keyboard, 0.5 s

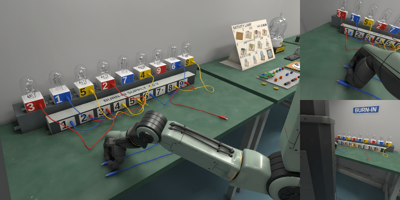R -138 557 515, -32 93 -16, -45 0 89, 0, tips 23 43 128, 25 66 130, 8 52 81, -13 48 73. Base. Camera 554, 0 51 86, 100 0 0

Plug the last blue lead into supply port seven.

> d2 r34 w2 thumb -1 0 0 index 0 2 1 middle 0 1 -4 ring 0 2 -4
